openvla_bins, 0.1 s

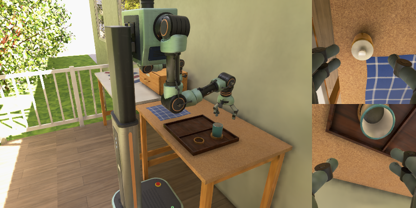R 406 64 1192, 18 80 58, -81 -22 55, 78, tips 0 -48 146, 12 47 147, -12 47 147. L 188 -118 1749, 1 92 39, 41 35 -84, 72, tips 0 45 145, 12 -44 147, -12 -44 147. Base. Camera 677, -2 -92 -39

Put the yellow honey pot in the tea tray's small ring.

128 128 128 128 128 128 158 128 128 128 128 128 128 128 128 128 128 136 131 128 128 128 125 128 122 128 128 134 128 128 134 128 128 128 128
